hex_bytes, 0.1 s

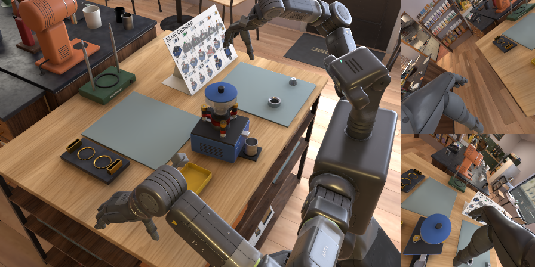R 115 708 1188, 0 100 0, -70 0 71, 96, tips 15 -12 123, 21 106 124, 4 106 125, -13 107 122, -28 104 102. L -169 733 497, 0 100 0, 90 0 -44, 96, tips 15 12 123, 21 -106 124, 4 -106 125, -13 -107 122, -28 -104 102. Base. Camera 1142, -2 68 73, 100 2 0

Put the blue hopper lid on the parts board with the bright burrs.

85582388D7FF7FF7D608980183F8068007C18068007C18008007C18008007D4819800800800800800800000800800800800800800800800800800800800800800800800800800
